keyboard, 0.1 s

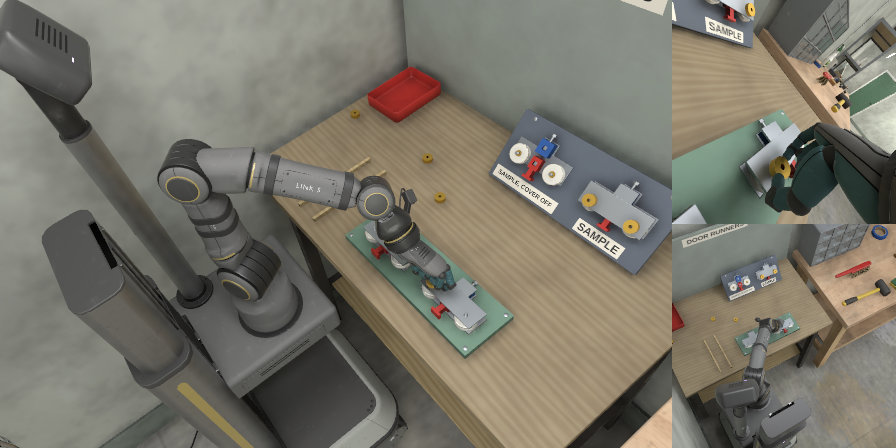R 37 846 518, -1 100 1, 73 1 -68, 11, tips 13 23 91, 14 55 92, 5 38 53. Base. Camera 891, -13 77 62, 99 17 0

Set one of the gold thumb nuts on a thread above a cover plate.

> e12 x11 thumb 2 -1 1
